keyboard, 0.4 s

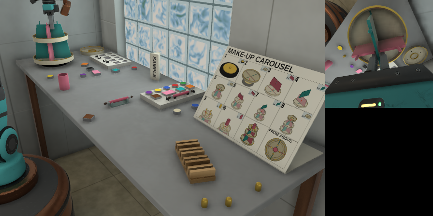R -594 311 1674, 0 100 0, -13 0 99, 9. Base. Camera 516, 0 43 90, 100 0 0

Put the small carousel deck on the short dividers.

> a1 r3 z10
